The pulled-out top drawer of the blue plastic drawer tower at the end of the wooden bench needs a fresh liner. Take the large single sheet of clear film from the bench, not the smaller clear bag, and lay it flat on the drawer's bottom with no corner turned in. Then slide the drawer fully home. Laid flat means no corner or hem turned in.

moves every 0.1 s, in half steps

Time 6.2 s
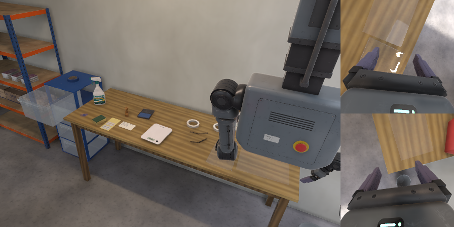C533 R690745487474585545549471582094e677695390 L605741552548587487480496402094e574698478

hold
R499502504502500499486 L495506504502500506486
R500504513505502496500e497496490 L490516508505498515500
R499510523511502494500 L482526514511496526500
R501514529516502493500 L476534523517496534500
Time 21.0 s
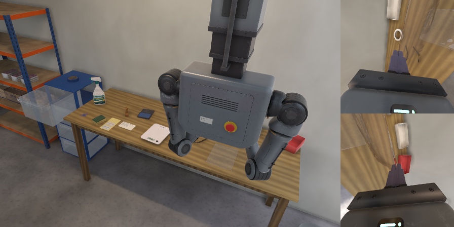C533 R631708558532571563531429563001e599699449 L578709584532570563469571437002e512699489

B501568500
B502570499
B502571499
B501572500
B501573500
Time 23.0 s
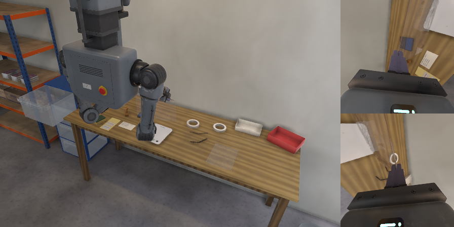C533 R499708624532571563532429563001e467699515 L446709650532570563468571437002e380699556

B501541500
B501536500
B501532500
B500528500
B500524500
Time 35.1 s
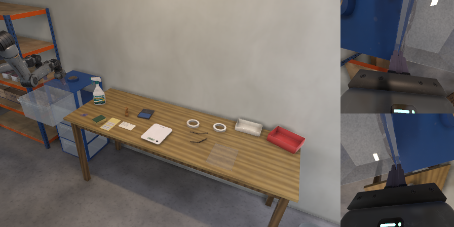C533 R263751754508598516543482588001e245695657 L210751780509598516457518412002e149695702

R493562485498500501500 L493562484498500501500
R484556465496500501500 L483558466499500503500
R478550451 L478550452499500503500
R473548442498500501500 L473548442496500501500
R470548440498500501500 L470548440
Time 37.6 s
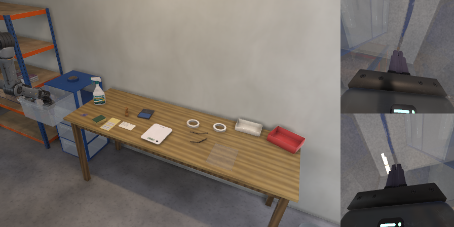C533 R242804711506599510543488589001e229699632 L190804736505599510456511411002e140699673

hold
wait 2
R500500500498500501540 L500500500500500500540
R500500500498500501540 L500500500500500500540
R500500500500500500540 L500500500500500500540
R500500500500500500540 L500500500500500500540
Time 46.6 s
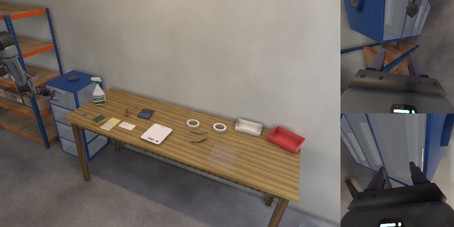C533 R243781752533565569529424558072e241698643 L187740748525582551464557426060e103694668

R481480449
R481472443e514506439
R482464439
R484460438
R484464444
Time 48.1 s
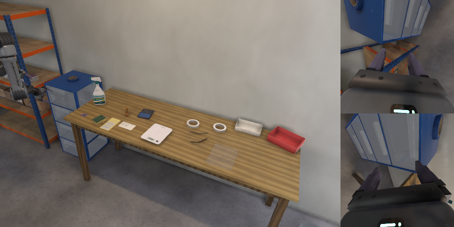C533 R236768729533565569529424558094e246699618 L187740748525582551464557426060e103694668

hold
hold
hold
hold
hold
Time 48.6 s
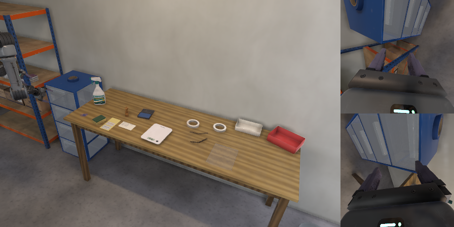C533 R236768730533565569529424558094e246699618 L187740748525582551464557426060e103694668

done
